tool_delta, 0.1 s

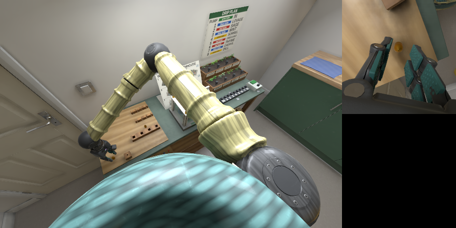R -378 747 240, 0 100 0, -25 0 -97, 34. Base. Head -25 53. Camera 1667, 0 80 60, 100 0 0

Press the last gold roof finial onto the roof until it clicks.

R500499500500500500500 B500500500 E501500
